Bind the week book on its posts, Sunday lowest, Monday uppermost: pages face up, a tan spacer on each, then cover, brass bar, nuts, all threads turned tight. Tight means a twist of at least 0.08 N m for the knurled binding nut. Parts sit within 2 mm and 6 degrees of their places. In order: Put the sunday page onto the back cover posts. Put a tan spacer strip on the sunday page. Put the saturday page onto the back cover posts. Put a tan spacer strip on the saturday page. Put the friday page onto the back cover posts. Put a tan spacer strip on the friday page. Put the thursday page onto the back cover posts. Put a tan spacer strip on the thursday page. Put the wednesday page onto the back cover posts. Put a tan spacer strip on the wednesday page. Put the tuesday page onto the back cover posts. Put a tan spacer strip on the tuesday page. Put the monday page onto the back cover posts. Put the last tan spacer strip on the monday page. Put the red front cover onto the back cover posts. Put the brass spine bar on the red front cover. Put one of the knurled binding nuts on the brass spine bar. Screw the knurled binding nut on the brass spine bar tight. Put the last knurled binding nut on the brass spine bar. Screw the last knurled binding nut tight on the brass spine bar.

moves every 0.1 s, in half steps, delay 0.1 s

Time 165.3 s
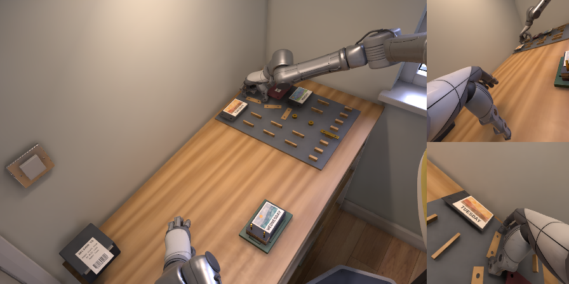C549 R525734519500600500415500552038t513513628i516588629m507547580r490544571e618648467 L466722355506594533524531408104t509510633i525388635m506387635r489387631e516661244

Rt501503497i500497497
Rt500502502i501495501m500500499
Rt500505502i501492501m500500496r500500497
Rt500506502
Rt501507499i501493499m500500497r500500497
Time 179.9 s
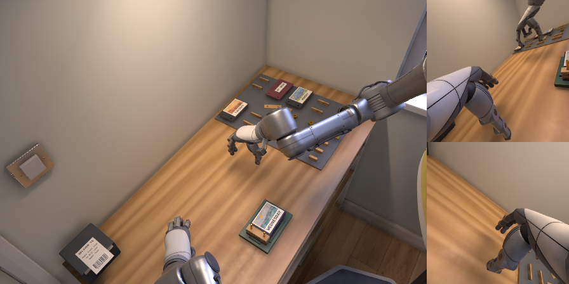C549 R510716433500600501421499561075t511505634i525597636m507597635r490544571e616672444 L466722354506594533524531408104t509510633i525388635m506387635r489387631e516661244

R494502605e507466543
R493502606e503468538
R493502606e500468535
R494502605501502501500e495468532
R494502605e492470529
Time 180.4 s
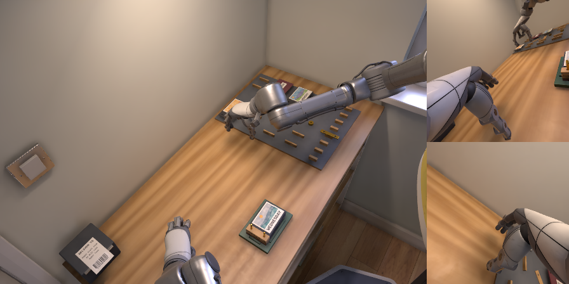C549 R507718465499600501421499561075t511505634i525597636m507597635r490544571e617663455 L466722354506594533524531408104t509510633i525388635m506387635r489387631e516661244

R493502606e488470528
R494504605501500501500e482470525
R494502602e478472523
R494502599e474476519
R493504580e470482512
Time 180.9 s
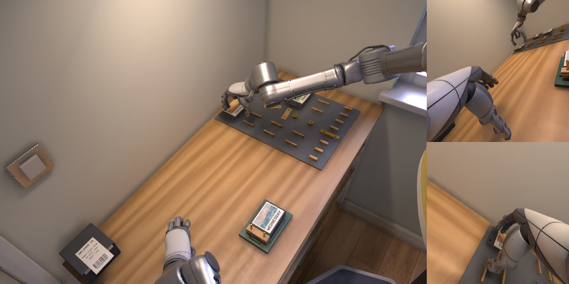C549 R505719491499600501421499561075t511505634i525597636m507597635r490544571e613655462 L466722355506594533524531408104t509510633i525388635m506387635r489387631e516661244

R497506561e473486506
R499512537
R500514517
R501510504501500501500
hold
